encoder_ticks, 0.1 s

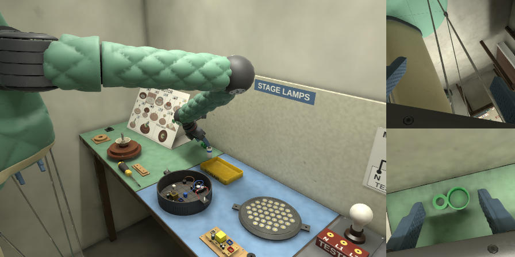R joints 81 43 -119 98 36 -60 -74, 829 -287 33, 53 -22 -82, -39 -92 0, 70. L joints -43 33 6 131 71 -85 41, 244 277 -7, -16 -65 -74, 51 -70 50, 110. Torso joints 869. Base. Camera -295 -895 679, 79 46 -41, 50 -87 -2
2971,2535,698,3164,2453,1364,1206,70,1564,2429,2118,3543,2853,1084,2520,110,869,0,0,2048

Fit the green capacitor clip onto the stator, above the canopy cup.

2961,2529,698,3146,2449,1377,1204,70,1564,2429,2118,3543,2853,1084,2520,110,869,0,0,2048
